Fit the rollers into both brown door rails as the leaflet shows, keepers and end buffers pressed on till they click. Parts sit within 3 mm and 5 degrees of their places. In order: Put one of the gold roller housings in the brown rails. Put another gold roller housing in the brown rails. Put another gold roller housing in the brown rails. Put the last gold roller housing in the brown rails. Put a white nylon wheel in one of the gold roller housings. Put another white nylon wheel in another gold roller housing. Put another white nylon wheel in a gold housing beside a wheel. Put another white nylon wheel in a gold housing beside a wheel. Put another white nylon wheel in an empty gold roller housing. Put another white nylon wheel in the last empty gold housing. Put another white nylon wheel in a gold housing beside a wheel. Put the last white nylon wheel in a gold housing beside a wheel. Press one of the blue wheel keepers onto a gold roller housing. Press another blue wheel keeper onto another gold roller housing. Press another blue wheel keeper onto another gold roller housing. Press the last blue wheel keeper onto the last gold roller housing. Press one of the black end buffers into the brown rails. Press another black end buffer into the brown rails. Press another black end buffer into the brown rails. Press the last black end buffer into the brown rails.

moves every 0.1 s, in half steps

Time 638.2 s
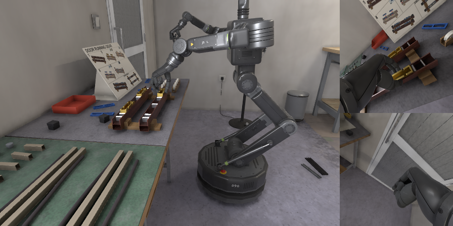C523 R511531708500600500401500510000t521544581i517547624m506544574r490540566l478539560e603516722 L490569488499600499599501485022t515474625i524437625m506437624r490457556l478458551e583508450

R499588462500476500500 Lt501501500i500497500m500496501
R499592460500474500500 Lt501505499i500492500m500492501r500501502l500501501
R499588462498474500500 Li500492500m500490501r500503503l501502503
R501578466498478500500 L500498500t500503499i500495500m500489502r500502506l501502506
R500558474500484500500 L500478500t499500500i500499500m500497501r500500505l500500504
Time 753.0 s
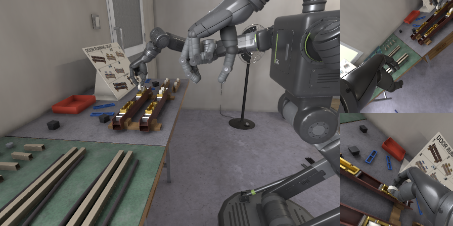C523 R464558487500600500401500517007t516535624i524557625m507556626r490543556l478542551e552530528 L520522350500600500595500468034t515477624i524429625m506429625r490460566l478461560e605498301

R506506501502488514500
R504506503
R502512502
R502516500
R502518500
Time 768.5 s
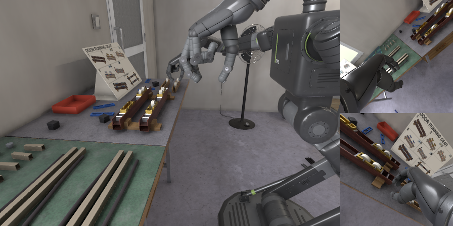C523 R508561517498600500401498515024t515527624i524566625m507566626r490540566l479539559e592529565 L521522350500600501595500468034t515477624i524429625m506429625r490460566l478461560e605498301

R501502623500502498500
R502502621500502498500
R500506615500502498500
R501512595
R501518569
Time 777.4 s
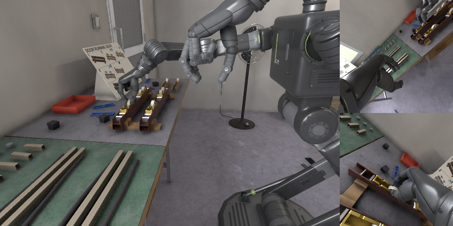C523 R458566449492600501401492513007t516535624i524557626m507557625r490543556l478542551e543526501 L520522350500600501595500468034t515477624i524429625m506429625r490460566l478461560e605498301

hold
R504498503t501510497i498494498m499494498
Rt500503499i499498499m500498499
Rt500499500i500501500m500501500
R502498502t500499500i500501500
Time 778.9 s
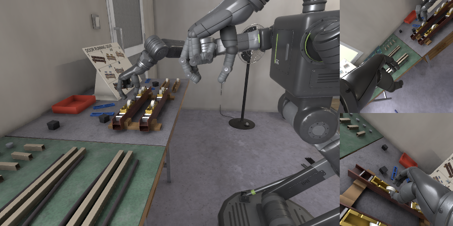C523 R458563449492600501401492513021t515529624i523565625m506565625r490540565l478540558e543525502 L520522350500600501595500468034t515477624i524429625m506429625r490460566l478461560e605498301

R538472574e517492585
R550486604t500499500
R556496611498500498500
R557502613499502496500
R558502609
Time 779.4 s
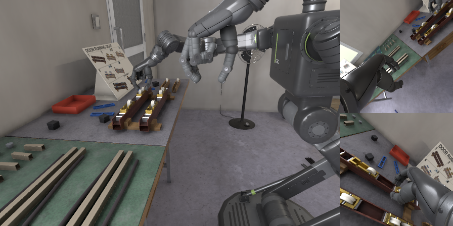C523 R469560471492600501401492514024t515527624i524566625m506566625r490540566l478539559e550526526 L521522350500600500595500468034t515477624i524429625m506429625r490460566l478461560e605498301

R557502611501500496500e559502599
R557502611501500496500e564498594
R557502613e569496588
R556504611499500496500e574500581
R549502612e575496573
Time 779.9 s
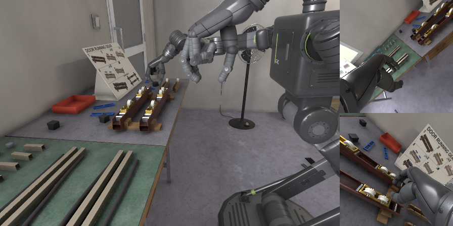C523 R484561501495600501401495514024t515527624i524566625m506566625r490540566l478539559e566526549 L521522350500600501595500468034t515477624i524429625m506429625r490460566l478461560e605498301

R543502615499502496500e576494565
R534502618e575494557
R526502621e570490548
R520502622501500496500
R518502622
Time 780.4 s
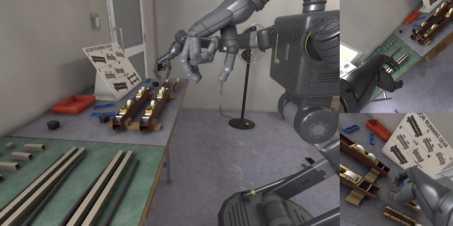C523 R490561530497600500401497515024t515527624i524566625m506566625r490540566l478539559e584524563 L521522350500600501595500468034t515477624i524429625m506429625r490460566l478461560e605498301

R515502623500502498500
R514504621498502498500
R511502623
R512502621
R512502621500502498500
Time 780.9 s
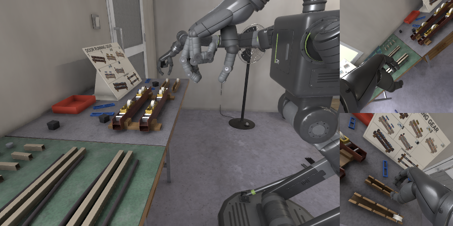C523 R494562560499600500401499516024t515527624i524566625m506566625r490540566l478539559e595523568 L521522350500600500595500468034t515477624i524429625m506429625r490460566l478461560e605498301

R512502617e517492506
R511510596e509490505
R509516570e504498503
R503522535500500498500e500508498
R500520512e498506498
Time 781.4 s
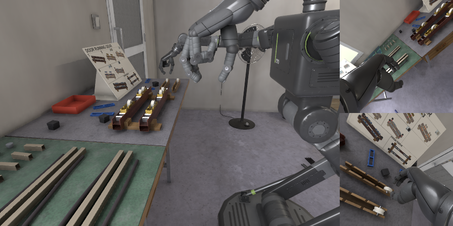C523 R495566578500600499401500517024t515527624i524566625m506566625r490540566l478539559e597522569 L521522350500600500595500468034t515477624i524429625m506429625r490460566l478461560e605498301

R498514500
hold
hold
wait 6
R498500498
hold
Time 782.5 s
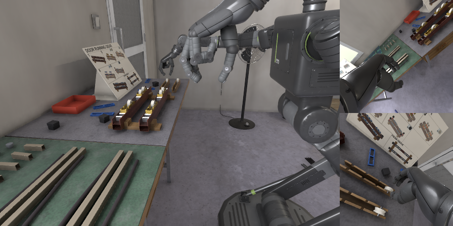C523 R495567577500600500401500517024t515527624i524566625m506566625r490540566l478539559e597523568 L521522350500600500595500468034t515477624i524429625m506429625r490460566l478461560e605498301

hold
hold
R500508498
R499520496502500500500
R499528496
R498528498t500502500i500499500m500498500
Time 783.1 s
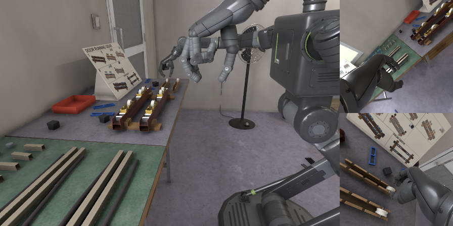C523 R495570577500600500401500517024t515527624i524566625m506566625r490540566l478539559e596524568 L521522350500600500595500468034t515477624i524429625m506429625r490460566l478461560e605498301

R500522500t500505500i500496500m500496500
R500518500
Rt500504500i500496500m500496500
Rt500504500i500496500m500496500
Ri500496500m500496500
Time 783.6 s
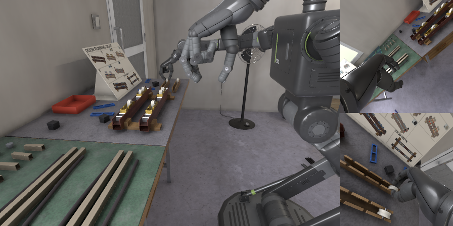C523 R495575577500600500401500517013t515533624i524561625m506561625r490540566l478539559e596525568 L521522350500600500595500468034t515477624i524429625m506429625r490460566l478461560e605498301

Rt500504500i500496500m500496500
Rt500502500i500496500m500496500
Ri500499500m501500500
Rt501507498i499498499m500498499r500500499l501500499
R502496500t501513495i499496498m500496497r500500497l501500497
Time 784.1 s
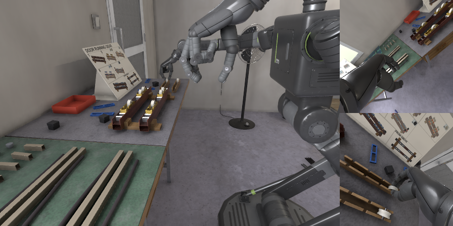C523 R495575577500600500401500517009t515534625i524558625m506559625r490540566l479539559e596525568 L521522350500600500595500468034t515477624i524429625m506429625r490460566l478461560e605498301

R502482500t501514495i499494498m499494497
R500460500t501514496i499493498m500493497r500500497
R501430496t501512496r500500497l501501498
R502410488l501501498
R502398468i499493497m499493497r500500497l500501498
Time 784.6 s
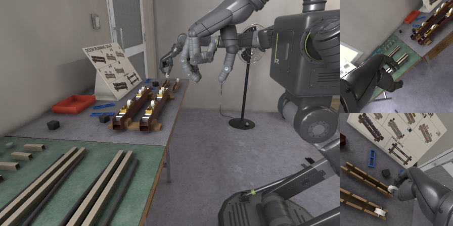C523 R495563576500600500401500517007t515536624i524558625m507559625r490540561l479540555e596522568 L521522350500600500595500468034t515477624i524429625m506429625r490460566l478461560e605498301

R504404444
R505422418t501513496r500500497l500500498
R505444402e492480499
R507466392r500501498l500501498
R507480388
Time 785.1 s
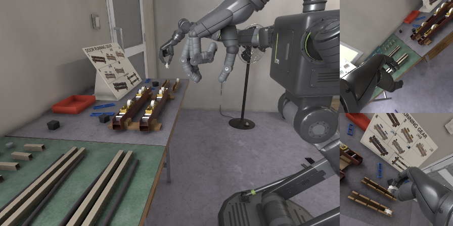C523 R496546557500600501401500517006t515536624i524557625m506558625r491540558l479540552e595517568 L521522350500600500595500468034t515477624i524429625m506429625r490460566l478461560e605498301

R508494384
R506502384r499501499l500501499
R506506384
R508508386
R508508386r500501499e455502478
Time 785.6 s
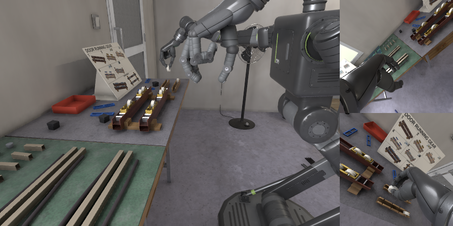C523 R498546531500600501401500517006t515536624i524557625m506558625r490542557l478542551e587518565 L521522350500600500595500468034t515477624i524429625m506429625r490460566l478461560e605498301

R508508386e446500470
R501506387e438502463
R495506386e432504454
R487508385e427504446
R481508386t501508497i499497499m500495498r500501500e424504437
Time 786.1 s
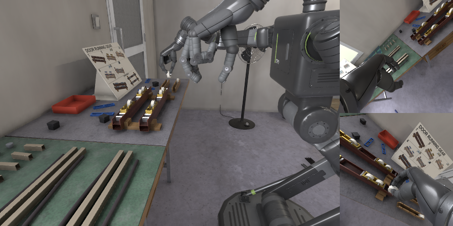C523 R498549500500600501401500517006t515536624i524557625m506558625r490542556l478542551e572519555 L521522350500600500595500468034t515477624i524429625m506429625r490460566l478461560e605498301

R477508390498500500500e427504431
R473506389
R471506391
R471508391
R471508391
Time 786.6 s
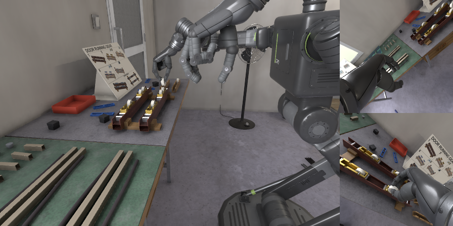C523 R492551472501600500401501517007t516536624i524558625m506558625r490543556l478542551e555520536 L521522350500600500595500468034t515477624i524429625m506429625r490460566l478461560e605498301

R470506393e448494406
R471506391e453492401
R471506391e461492400
R470506393t500511497i499495499m500494498e468494397
R473508399t500512496m500494497
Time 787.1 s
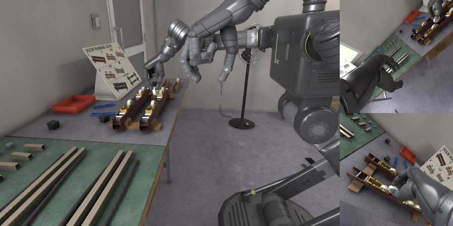C523 R484553445501600500401501517007t516536624i524558625m506558625r490543556l478542551e544519511 L520522350500600500595500468034t515477624i524429625m506429625r490460566l478461560e605498301

R479514420t500513496i499494498m500493497
R485520447t500512496
R493522475
R499520494t500508498i499497499m499495498
hold
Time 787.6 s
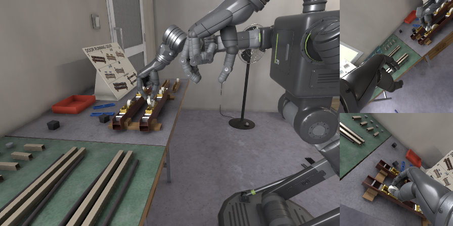C523 R480558433500600500401500517006t516536624i524557625m507558625r490543556l478542551e542520499 L520522350500600500595500468034t515477624i524429625m506429625r490460566l478461560e605499301

hold
R502498500
hold
hold
hold
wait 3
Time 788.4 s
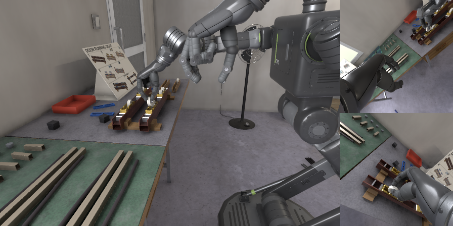C523 R480559433500600500401500517007t516536624i523558625m506558625r490543556l478542551e542521499 L521522350500600500595500468034t515477624i524429625m506429625r490460566l478461560e605498301

R503498505
hold
hold
Rt499508497
hold
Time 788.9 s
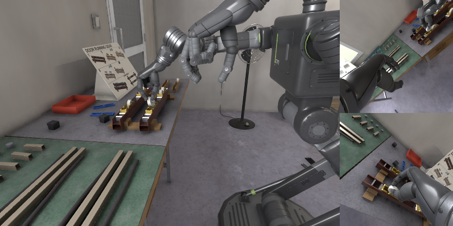C523 R481559433500600500401500517007t515536624i523558625m506558625r490543556l478542551e542521499 L521522350500600500595500468034t515477624i524429625m506429625r490460566l478461560e605498301

hold
R502500498501492508500
R503502496504484517500
R504506499502486514500
R502508500
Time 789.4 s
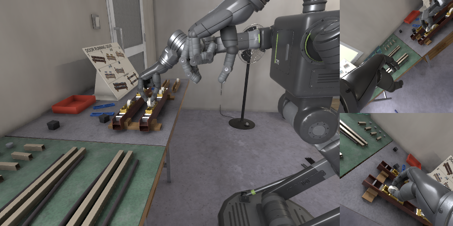C523 R481560432492600501401492509007t515536624i523558625m506558625r490543556l478542551e543522502 L521522350500600500595500468034t515477624i524429625m506429625r490460566l478461560e605498301

R502512500500500502500
R500514500
R502518502
R502518502
R502516502
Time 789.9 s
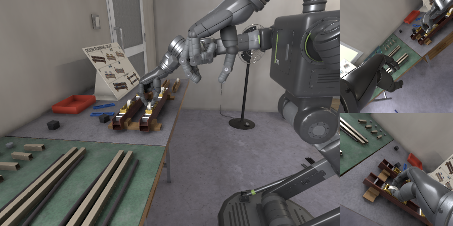C523 R480563432492600501401492510007t515536624i523558625m506558625r490543556l478542551e543525502 L520522350500600501595500468034t515477624i524429625m506429625r490460566l478461560e605498301

R502512502
R502508502
R502506502
hold
hold
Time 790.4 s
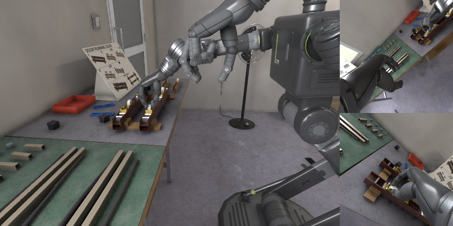C523 R480566432492600501401492510007t515536624i523558625m506558625r490543556l478542551e543526502 L521522350500600501595500468034t515477624i524429625m506429625r490460566l478461560e605498301

hold
Rt499506498i500498499m500496498
Rt500502500i500499500m500499500
Rt500499500i500501500m500501500
Rt500499500i500502500m500501500
Rt500498500i500502500m500502500
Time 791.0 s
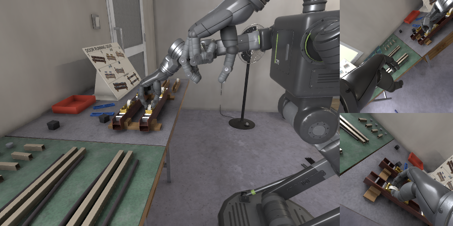C523 R480566432492600501401492510009t515534624i524558625m506559626r490543556l478542551e543526502 L521522350500600501595500468034t515477624i524429625m506429625r490460566l478461560e605498301

Rt500498500i500503500m500503500
Rt500496500i500505500m500505500r500499501l500499501
Rt500496500r500500503
Rr500499504l501498505
Rr500497504l500499503
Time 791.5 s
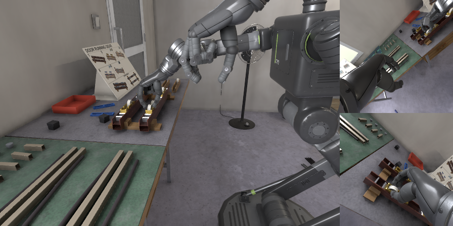C523 R480566432492600501401492510019t515530624i524564625m506564626r490542559l478541553e543526502 L521522350500600501595500468034t515477624i524429625m506429625r490460566l478461560e605498301

R502496502r500498506l500499503
R502480502l500499505e498482500
R505464511t500498500i500502500m500502500r500500504l501499504
R519460541l501500503
R534472577500500498500
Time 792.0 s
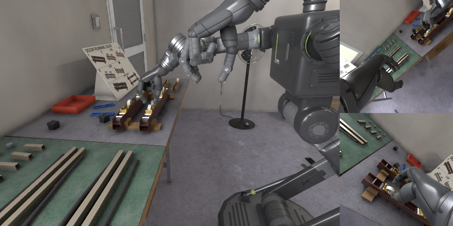C523 R482561435492600501401492510023t515528624i524566625m506566626r490540565l479539559e543523505 L520522350500600501595500468034t515477624i524429625m506429625r490460566l478461560e605498301

R542486605500502498500r500500501l500500501
R547496613498502498500e534504604
R549502614499502496500e544502607
R549502614e550502604
R549504614501502496500e559502601
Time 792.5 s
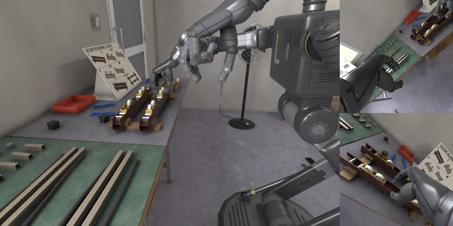C523 R492560461493600501401493511024t515528624i524566625m506567626r490540566l479539560e552524531 L521522350500600501595500468034t515477624i524429625m506429625r490460566l478461560e605498301

R549504614
R547500615500502498500
R547502613
R545502615501502496500
R541502615e591488575
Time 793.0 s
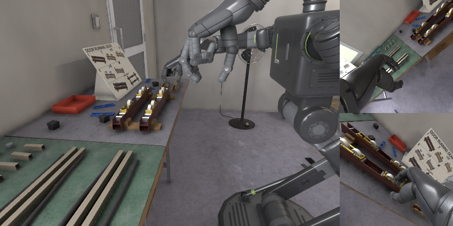C523 R503560489495600501401495512024t515528624i524566625m506567626r490540566l479539560e571524553 L521522350500600501595500468034t515477624i524429625m506429625r490460566l478461560e605498301

R534502620499502496500e597484570
R526502621498502498500e597484560
R520502622e598486552
R515502623500502498500e589486541
R511502623e582484531
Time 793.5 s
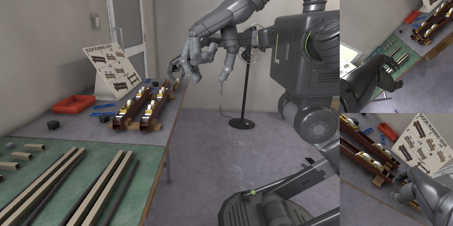C523 R509561515496600500401496513024t515528624i524566625m506567626r490540566l479539560e594521568 L521522350500600501595500468034t515477624i524429625m506429625r490460566l478461560e605498301

R507504622500502498500
R506502622500502498500
R506502622
R507502622498502498500
R507502622
